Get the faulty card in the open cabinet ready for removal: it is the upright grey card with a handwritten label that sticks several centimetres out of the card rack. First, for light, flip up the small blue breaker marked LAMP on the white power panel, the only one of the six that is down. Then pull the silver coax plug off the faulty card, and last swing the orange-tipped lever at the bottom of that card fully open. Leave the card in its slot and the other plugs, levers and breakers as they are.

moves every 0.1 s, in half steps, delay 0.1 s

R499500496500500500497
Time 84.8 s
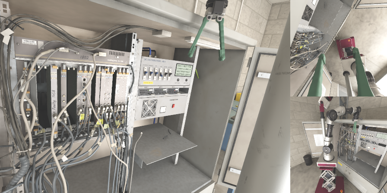C514 R556496396501600500598500482096e579443310

R503502492
R510510483502498498489
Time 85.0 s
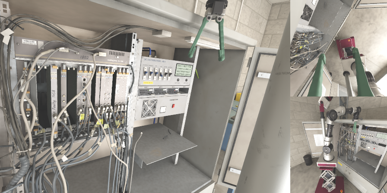C514 R557497395501600500598499483088e579443310

R517522474505498495500
R522538467507496495481
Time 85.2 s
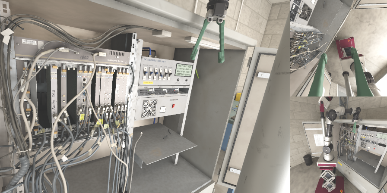C514 R559500393503600503599498484079e578443305

R525556473511494494500
R520572487515492492475
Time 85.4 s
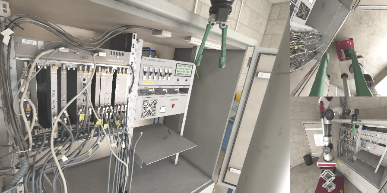C514 R561505391504600506599497485065e575442299

R512580513519488491500
R499578538522486495472
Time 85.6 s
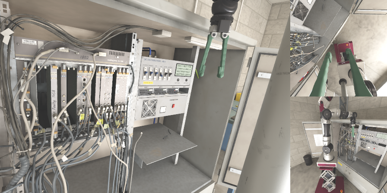C514 R562515392507599513599494489044e574442295

R494570559524486499500
R489562572528484500479
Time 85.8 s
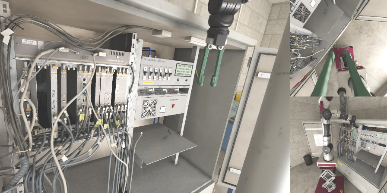C514 R562523399507597521600494494022e575442297

R484550579531484504500
R481538583531484506491
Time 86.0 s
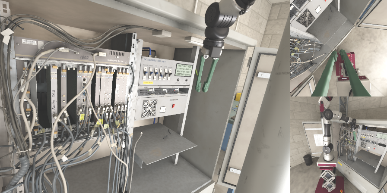C514 R560530410504594535600496501003e576442301

R479528585531484508500
R477518588532484510500
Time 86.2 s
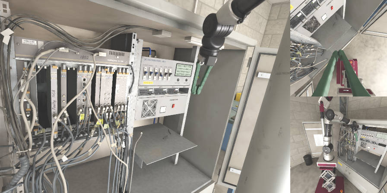C514 R558533420499589545600498507000e578443306

R477512586532484510500
R475504586532484510500
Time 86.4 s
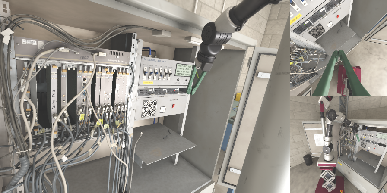C514 R555535430493584554599500513000e580444311

R473500584532486512500
R473496582532486512500
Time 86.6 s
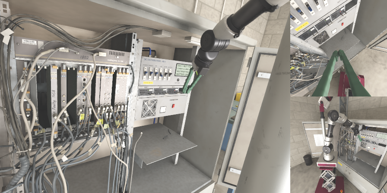C514 R552535439486577563598503518000e582445316

R470492581534486512500
R470490575534486514500
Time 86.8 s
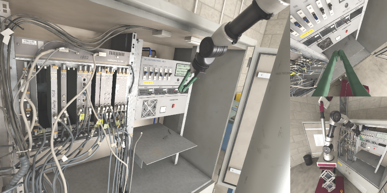C514 R550534446482570569597503522000e583446322

R469490569532486514500
R472490564532488512500
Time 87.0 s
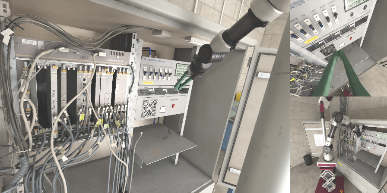C514 R546533456473558577595505529000e585448328

R469490559532488512500
R466490551532486510500
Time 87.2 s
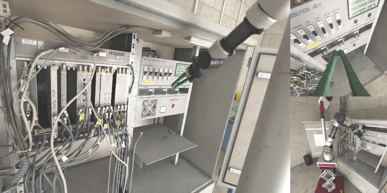C514 R542533462467548581594506535000e585451334

R469492540534486510500e510546587
R471494528534488510500e507546584
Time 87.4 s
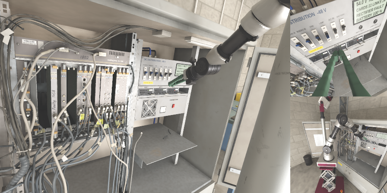C514 R540532466463540584592504539000e585453339

R470494514530488510500e510546577
R473494508527490508500e513544571
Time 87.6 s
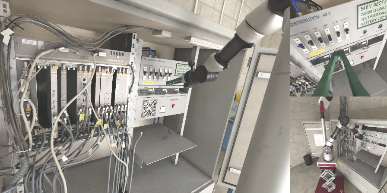C514 R537532468458529586590503543000e585456344

R478496501521492505500
R487496496515496504500
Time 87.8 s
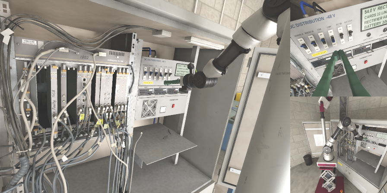C514 R535531469454520587588500547000e586458348

R491496493
R495498495502498502500
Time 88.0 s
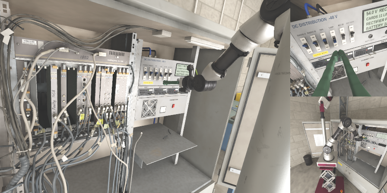C514 R534531469454518587588500547000e586459348

hold
hold
